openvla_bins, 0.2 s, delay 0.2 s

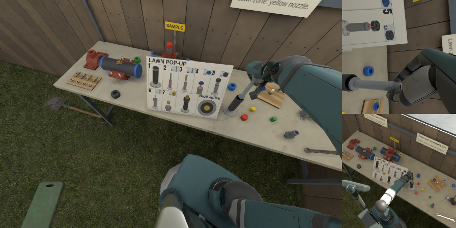R 363 -146 538, 51 24 82, -30 -85 44, 6, tips 16 30 124, 16 59 126, 6 44 66. Base. Camera 658, 0 -48 -88

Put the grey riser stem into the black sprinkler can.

128 135 142 128 128 128 0 128 128 128 128 128 128 128 128 128 128 128 128
